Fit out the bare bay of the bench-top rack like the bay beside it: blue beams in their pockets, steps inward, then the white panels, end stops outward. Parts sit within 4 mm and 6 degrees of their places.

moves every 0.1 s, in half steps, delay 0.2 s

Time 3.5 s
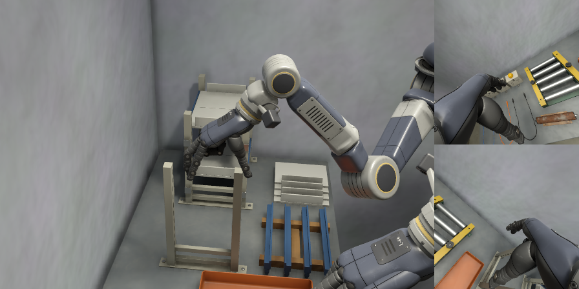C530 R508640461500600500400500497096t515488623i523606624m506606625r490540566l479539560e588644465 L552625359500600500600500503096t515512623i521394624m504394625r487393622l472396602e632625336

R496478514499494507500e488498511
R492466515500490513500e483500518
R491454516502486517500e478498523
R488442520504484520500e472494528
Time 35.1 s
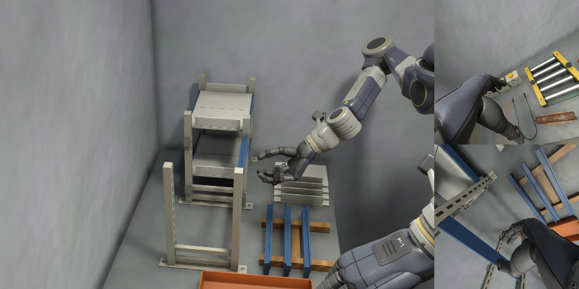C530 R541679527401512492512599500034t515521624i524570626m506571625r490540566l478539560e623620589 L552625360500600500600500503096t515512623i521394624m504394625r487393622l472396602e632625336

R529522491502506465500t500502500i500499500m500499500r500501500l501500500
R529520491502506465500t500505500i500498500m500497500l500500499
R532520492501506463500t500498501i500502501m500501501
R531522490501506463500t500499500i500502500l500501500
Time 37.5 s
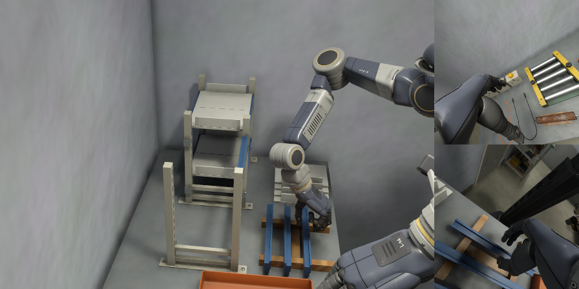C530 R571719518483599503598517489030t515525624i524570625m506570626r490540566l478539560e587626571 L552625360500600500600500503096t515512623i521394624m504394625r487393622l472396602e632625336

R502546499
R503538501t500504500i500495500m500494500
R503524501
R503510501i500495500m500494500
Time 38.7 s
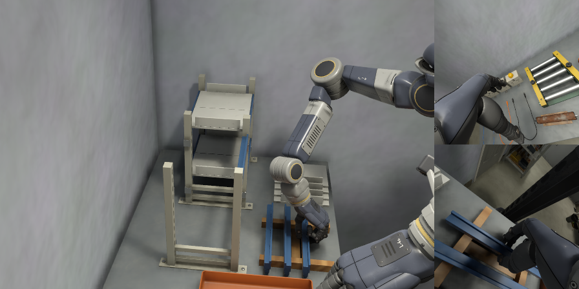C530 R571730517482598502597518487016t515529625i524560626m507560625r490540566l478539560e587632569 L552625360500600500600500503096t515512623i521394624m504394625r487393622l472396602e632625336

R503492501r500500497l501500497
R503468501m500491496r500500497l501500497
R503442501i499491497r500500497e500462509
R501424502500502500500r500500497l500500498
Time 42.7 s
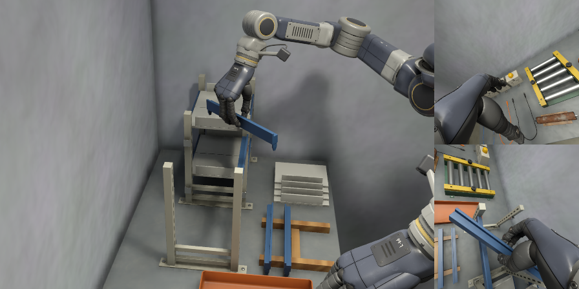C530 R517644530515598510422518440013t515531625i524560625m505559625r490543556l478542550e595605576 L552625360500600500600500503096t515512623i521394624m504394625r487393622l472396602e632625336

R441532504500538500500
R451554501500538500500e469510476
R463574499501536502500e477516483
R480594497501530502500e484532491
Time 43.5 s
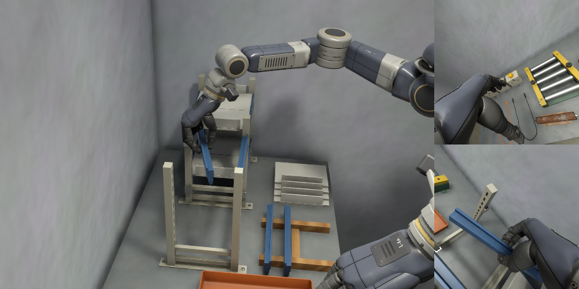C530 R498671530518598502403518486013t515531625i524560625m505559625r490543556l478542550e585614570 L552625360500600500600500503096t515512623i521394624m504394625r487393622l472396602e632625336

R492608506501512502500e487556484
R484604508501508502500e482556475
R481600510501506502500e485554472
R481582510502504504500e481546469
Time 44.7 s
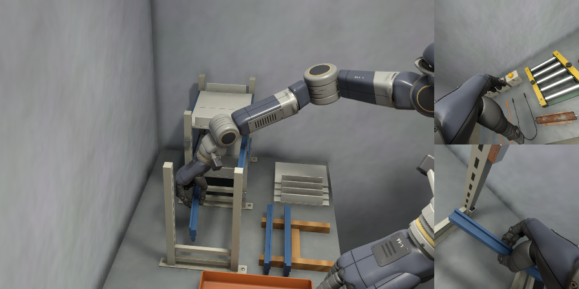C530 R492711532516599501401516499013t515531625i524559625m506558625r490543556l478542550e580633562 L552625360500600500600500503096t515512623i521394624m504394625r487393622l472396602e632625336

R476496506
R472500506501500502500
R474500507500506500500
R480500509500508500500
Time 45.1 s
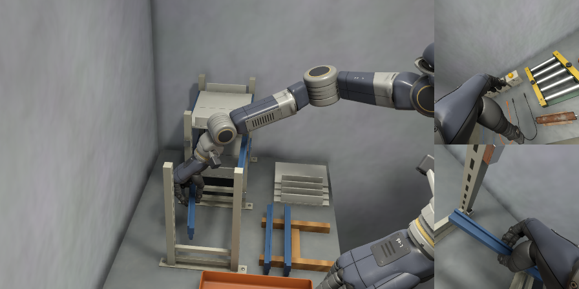C530 R488711533514599501401514495013t515531625i524559625m506558625r490543556l478542550e578635559 L552625360500600500600500503096t515512623i521394624m504394625r487393622l472396602e632625336

R486498507501510502500
R488498504501514502500
R490498503500514500500
R492500502500510500500
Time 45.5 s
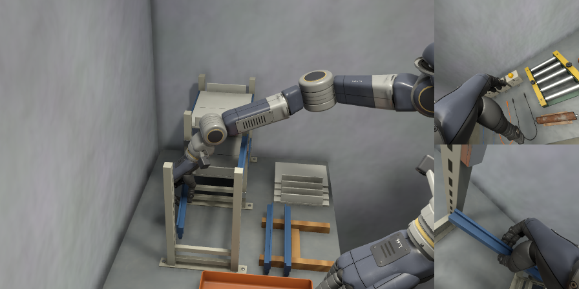C530 R483712535514599500401514502013t515531625i524559625m506558625r490543556l478542550e575635555 L552625360500600500600500503096t515512623i521394624m504394625r487393622l472396602e632625336

R498498501501506502500
R502498499
hold
hold
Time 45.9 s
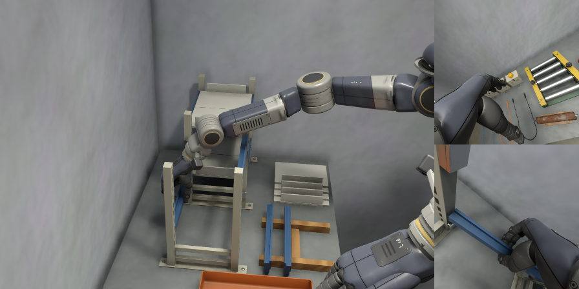C530 R482712535513599500401513509013t515531625i524559625m506558625r490543556l478542550e574635553 L552625360500600500600500503096t515512623i521394624m504394625r487393622l472396602e632625336

hold
hold
hold
R504498500
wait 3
R503498501499500498500
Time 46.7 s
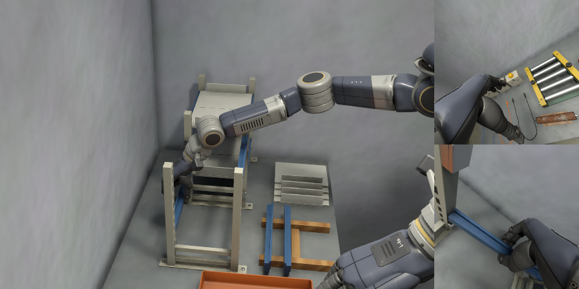C530 R482712535513599500401513509013t515531625i524559625m506558625r490543556l478542550e574635553 L552625360500600500600500503096t515512623i521394624m504394625r487393622l472396602e632625336

R503502501
R502506499
R502506499
R503508501
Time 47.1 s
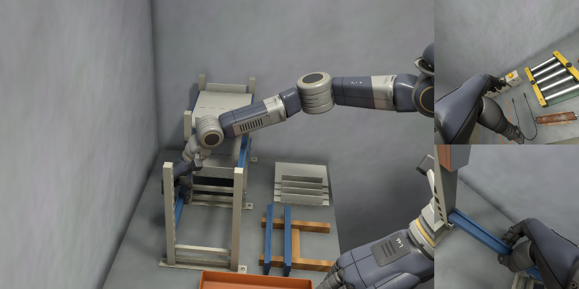C530 R482713535514599499401514508013t515531625i524559625m506558625r490543556l478542550e574636552 L552625360500600500600500503096t515512623i521394624m504394625r487393622l472396602e632625336

R504508503
R503508501t499517494
R503508501
R504510500
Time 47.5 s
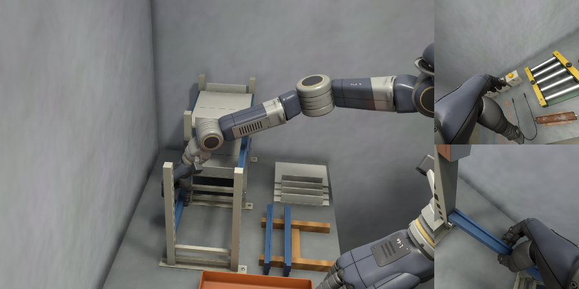C530 R482715535514599499401514508013t515531625i524559625m506558625r490543556l478542550e574637551 L552625360500600500600500503096t515512623i521394624m504394625r487393622l472396602e632625336

R504510500
R503508501
R503504501
hold
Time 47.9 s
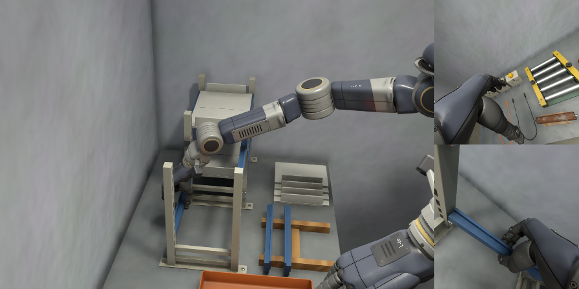C530 R482718535514599499401514508013t515530624i524559625m506558625r490543556l478542550e574639550 L552625360500600500600500503096t515512623i521394624m504394625r487393622l472396602e632625336

R503500501
hold
hold
hold
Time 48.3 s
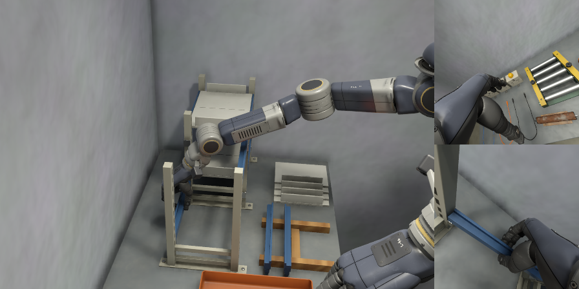C530 R482718535514599499401514508013t515530624i524559625m506558625r490543556l478542550e574639549 L552625360500600500600500503096t515512623i521394624m504394625r487393622l472396602e632625336

hold
Rt500513496i499495498m500492496
Rt500504499i500498500m500497499
Rt500499500i500501500m500501500
Rt500498500i500502500m500502500
Rt500497500i500504500m500503500
Rt500496500i500504500m500504500
Rt500498500i500505500m500506500r500498504l500498504
Ri500504500m500505500r500499504l500499503
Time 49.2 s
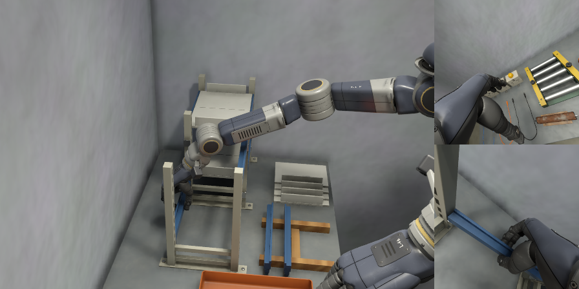C530 R482718535514599499401514508020t515527625i524562625m506561625r490543556l478542550e574639549 L552625360500600500600500503096t515512623i521394624m504394625r487393622l472396602e632625336

Rt500501500r500498507l501498505
hold
Rm500501500r500500504l500500502
Rr500500502l500500502
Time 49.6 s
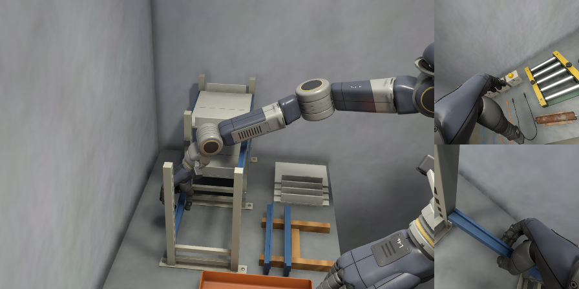C530 R482718535514599499401514508026t515526625i524567625m506566625r490541562l478540555e574639549 L552625360500600500600500503096t515512623i521394624m504394625r487393622l472396602e632625336

Rr500500502l501499502
Rl501499503
Rr500500501
R503494501t500498500i500502500m500502500
R501472502e496480505
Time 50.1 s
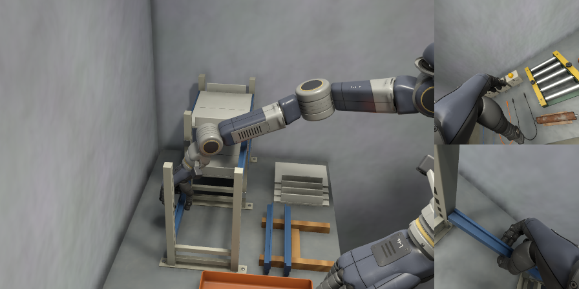C530 R482718535514599499401514508026t515526625i524567625m506567625r490540566l479539559e574639549 L552625360500600500600500503096t515512623i521394624m504394625r487393622l472396602e632625336

R496446502i500502500
R494428501
R499420498498502501500
R514408497499502503500e512448536
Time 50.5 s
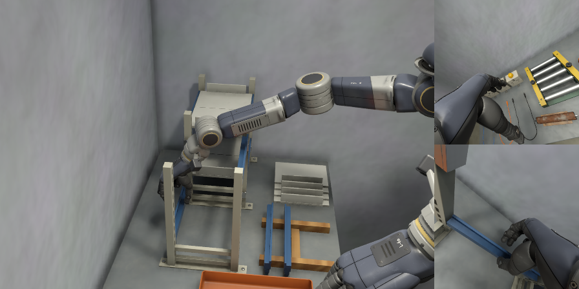C530 R480709535514599499401514508030t515524625i524569625m506569625r490540566l479539560e573633552 L552625360500600500600500503096t515512623i521394624m504394625r487393622l472396602e632625336

R531400495500502504500e518438547
R544398493500502504500e525436548
R549400490500502504500
R555402489499502503500
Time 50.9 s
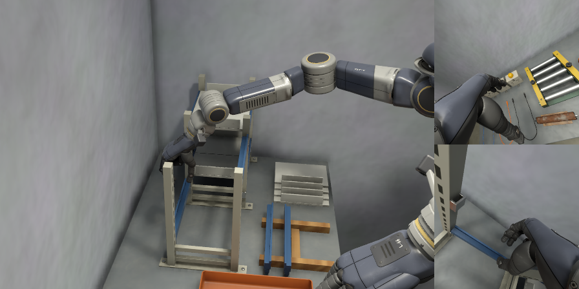C530 R485688533511599499401511510030t515524625i524569625m506569625r490540566l479539560e578620562 L552625360500600500600500503096t515512623i521394624m504394625r487393622l472396602e632624336

R559406487499502503500e537444535
R569414486499502503500e543440534
R580426485499502503500
R593442483499500503500e551476536
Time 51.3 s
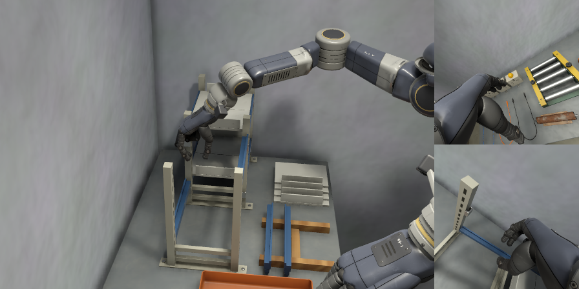C530 R498668531507600499401508512030t515524625i524569625m506569625r490540566l479539560e587607571 L552625360500600500600500503096t515512623i521394624m504394625r487393622l472396602e632625336

R601458481499500503500e554494537
R607476480499500503500e554514537
R610490480501500502500e553524535
R610500480501500502500e553516531
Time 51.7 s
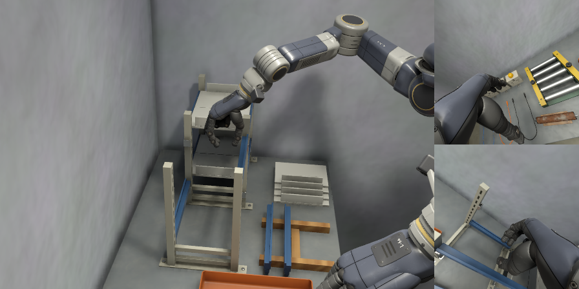C530 R519658526504600500401504513030t515524625i524569625m506569625r490540566l479539560e600605579 L552625360500600500600500503096t515512623i521394624m504394625r487393622l472396602e632625336

R607510480499500503500e552506525
R601530481e544512520
R593550483498500501500e539524518
R575572488e527538513
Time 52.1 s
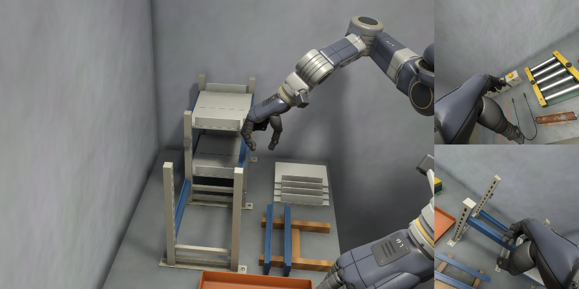C530 R542661522502600500401502513030t515524625i524569625m506569625r490540566l479539560e611607585 L552625360500600500600500503096t515512623i521394624m504394625r487393622l472396602e632625336

R553590490500500500500e512552510
R535600493e501562502 Le498500501
R522604495501500502500e499568498
R519608497e504574495
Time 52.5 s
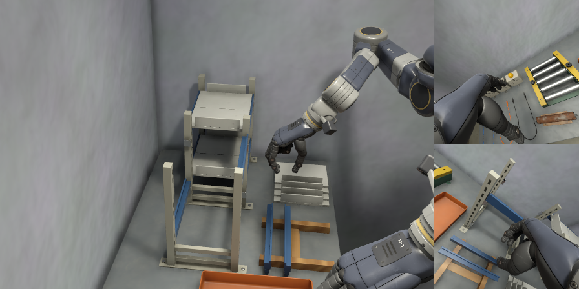C530 R554680520501600500401501513030t515524625i524569625m506569625r490540566l479539560e615618587 L552625360500600500600500503096t515512623i521394624m504394625r487393622l472396602e631625336

R519608497e509574495
R516606496e509570491
R512604498e509566486
R508588498e509556486
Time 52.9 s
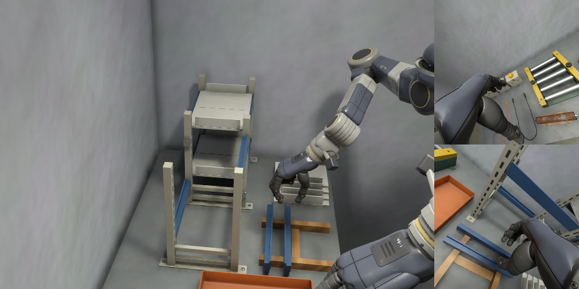C530 R557704519501600500401501513030t515524625i524569625m506569625r490540566l479539560e616634585 L552625360500600500600500503096t515512623i521394624m504394625r487393622l472396602e631625336

R504566500501500502500e508542489
R503536501e502520495
Re499506498
hold
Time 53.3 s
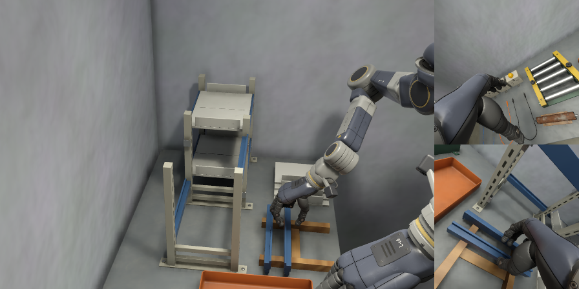C530 R558719518500600500401500513030t515524625i524569625m506569625r490540566l479539560e618643583 L552625360500600500600500503096t515512623i521394624m504394625r487393622l472396602e631625336

hold
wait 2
R499498503
hold
hold
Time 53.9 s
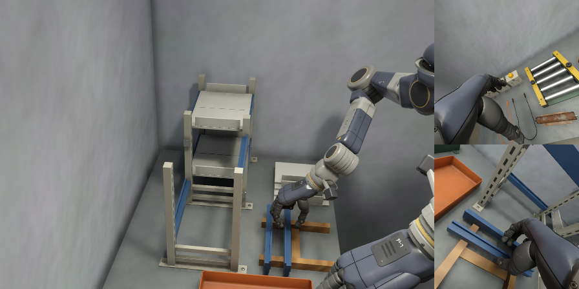C530 R558718518500600500401500513030t515524625i524569625m506569625r490540566l479539560e618643583 L552625360500600500600500503096t515512623i521394624m504394625r487393622l472396602e631625336

hold
R503514501
R503528501
R501534502500498500500
R501534502
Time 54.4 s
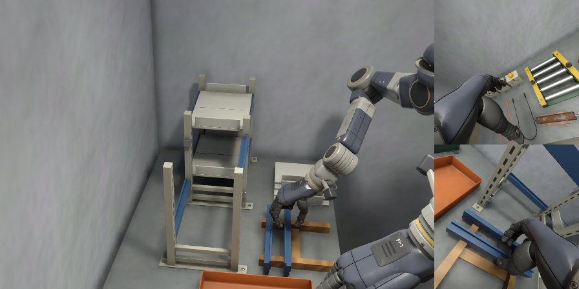C530 R558720518500600500401500513030t515524625i524569625m506569625r490540566l479539560e618645582 L552625360500600500600500503096t515512623i521394624m504394625r487393622l472396602e631625336

R503532501
R503528501t500505500i500496500m500497500
R503518501t500506500m500496501
R503510501t500506500i500496500m500496501
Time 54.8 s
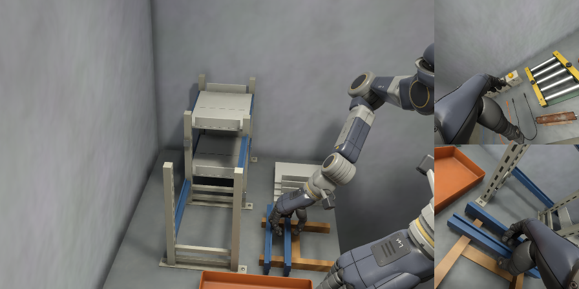C530 R558728519500600500401500512030t515524625i524569625m506569625r490540566l479539560e619649581 L552625360500600500600500503096t515512623i521394624m504394625r487393622l472396602e631625336

R501504502t500505500i500495500m500495500
Rt500505500m500494500
Rt500505500i500495500m500495500
Rt500501500i500499500m500499500
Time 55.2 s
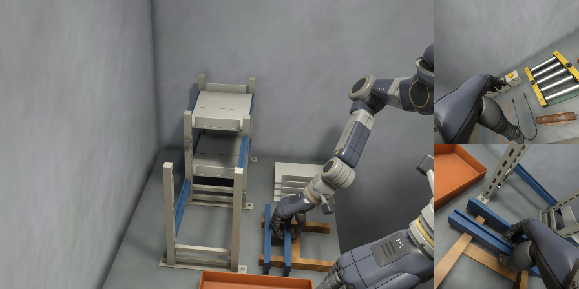C530 R558730519500600500401500512017t515531625i524563625m506563625r490540566l479539560e619649580 L552625360500600500600500503096t515512623i521394624m504394625r487393622l472396602e631625336

Rt501508497i499497499m500497498r500500499l500501499
Rt501515495i499495498m500494497r500500497l500500498
Rt502518493i498492497m500492496l501500497
Rt502517494r500500497l501500497
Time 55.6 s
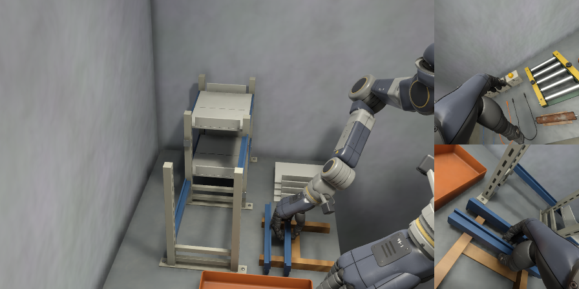C530 R558730519500600500401500512014t515533624i524562625m506562626r490540565l479539558e619649580 L552625360500600500600500503096t515512623i521394624m504394625r487393622l472396602e631625336

R502494499i499491497m499491496r500500497
R503474501r500500497l500500498
R503450501r500500497l500500498e493470513
R505432502e491458516
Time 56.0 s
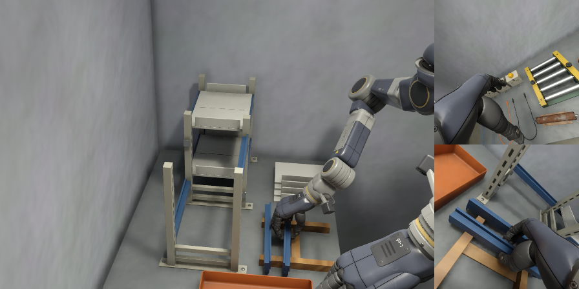C530 R558728519500600500401500512013t515533624i524561625m506561625r490540561l479539555e619648581 L552625360500600500600500503096t515512623i521394624m504394625r487393622l472396602e631625336

R504420500r500501497l500501498e491452516
R499412503e491446516
R489406506500498500500e488436515
R481402508500496500500r499501499l500501499e487428514
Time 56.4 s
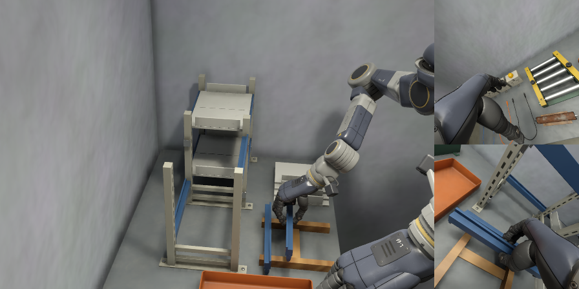C530 R558711519500600500401500512013t515533624i524561625m506561625r490541558l479540553e618638585 L552625360500600500600500503096t515512623i521394624m504394625r487393622l472396602e631625336

R473400510500496500500e489422513
R473400512500496500500e493418508
R473398512500496500500t501516494r500501499l500501499e500418504 Le500500500
R473398510498494501500e508420502
